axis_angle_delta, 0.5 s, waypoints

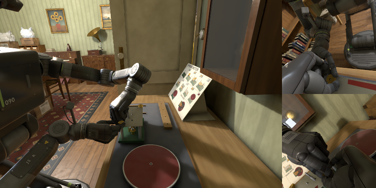R 453 42 110, 60 77 -19, 79 -61 0, 8, tips 16 31 124, 15 65 125, 7 45 63, -10 43 56, -22 42 51. L 456 47 114, 0 0 -100, 79 62 0, 10, tips 24 -30 124, 17 -64 126, 7 -45 63, -10 -43 56, -22 -42 51. Base. Camera 564 -472 431, -3 94 -35, 100 2 -3

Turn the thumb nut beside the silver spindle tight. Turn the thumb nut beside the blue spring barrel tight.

right position: 0.0 -0.1 0.0; rotation: -0.16 0.97 0.18 0.4; gripper: 0.0; thumb: 0.6 3.4 -1.5; index: 0.7 -3.5 -1.8; middle: 0.0 0.0 0.0; ring: 0.0 -0.1 0.1; little: 0.1 -0.1 0.1
left position: 0.1 0.0 0.0; rotation: -0.09 -0.90 0.43 0.3; gripper: 1.5; thumb: -0.3 0.3 0.0; index: -0.1 -0.2 -0.1; middle: 0.0 0.1 0.1; ring: 0.0 0.0 0.0; little: 0.0 0.0 0.0
base: 0.0 0.0 0.0
